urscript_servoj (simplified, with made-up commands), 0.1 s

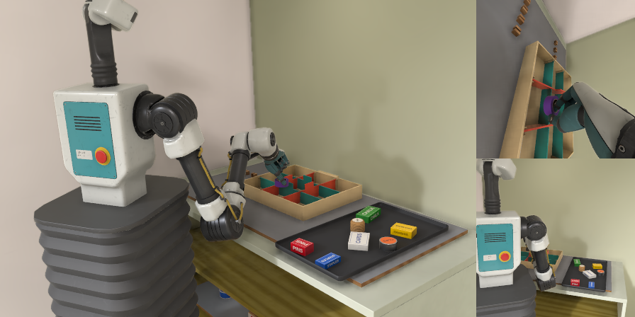R joints 7 15 122 10 -82 -33, 471 -310 99, 25 -41 -88, 86 51 1, 0, tips 16 38 124, 16 55 125, 7 44 66, -10 42 58, -21 41 53. Torso joints 429. Base. Camera -1100 -863 689, 87 40 -29, 40 -92 -6
servoj([0.1226, 0.2543, 2.1340, 0.1728, -1.4398, -0.5755])
rq_move(255)
set_thumb([0.016, 0.038, 0.124])
set_index([0.016, 0.055, 0.125])
set_middle([0.007, 0.044, 0.066])
set_ring([-0.010, 0.042, 0.058])
set_little([-0.021, 0.041, 0.053])
set_torso([0.429])
set_base([0.000, 0.000, 0.0000])

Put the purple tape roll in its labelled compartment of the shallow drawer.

servoj([0.0674, 0.2305, 2.0687, 0.1488, -1.3216, -0.5955])
set_thumb([0.017, 0.042, 0.123])
set_index([0.017, 0.051, 0.124])
set_base([0.000, 0.000, 0.0001])
